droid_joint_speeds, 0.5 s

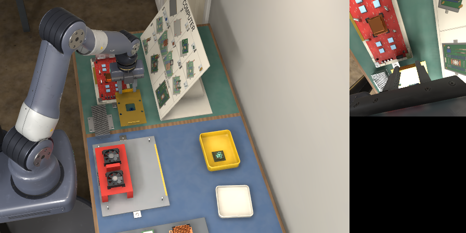R joints -41 37 92 0 52 -49, 389 286 892, 0 -1 -100, 100 0 0, 39. Torso joints 484. Base. Camera 236 -845 2269, 17 57 -80, 98 -21 6

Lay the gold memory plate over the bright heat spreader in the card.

[-0.42, 0.29, -0.53, 0.00, 0.24, 0.42, 0.75, 0.000, 0.000, 0.000, 0.000]
